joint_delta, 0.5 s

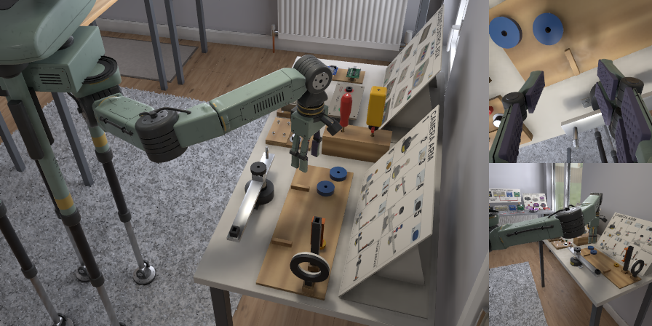R joints 50 104 -84 83 -76 98 68, 787 -66 132, -1 0 -100, -55 -84 1, 57. Torso joints 590. Base. Camera 810 -1052 975, -14 74 -66, 99 14 -5

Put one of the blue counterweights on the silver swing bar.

R429435457403431457159500 B500500500
